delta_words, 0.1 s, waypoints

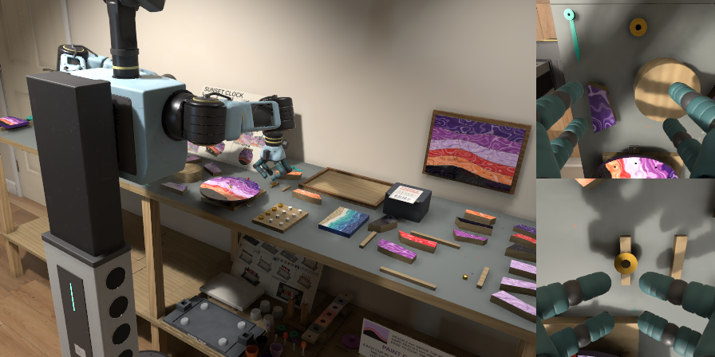R 37 619 1512, 0 100 0, 82 0 -57, 19, tips 19 -18 109, 19 17 109, -19 17 109, -19 -17 109. L -331 520 1538, 0 100 0, 57 0 82, 71, tips 19 44 131, 19 -44 131, -19 -44 131, -19 44 131. Base. Camera 649, 1 38 93, 100 -4 0

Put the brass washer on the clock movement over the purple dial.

R down 28 near 1 tipaway 0 close 1t500500500i500500499m500500499r500499499 L right 0 close 1t500500500i500500500m500500500r500500500 B500500500
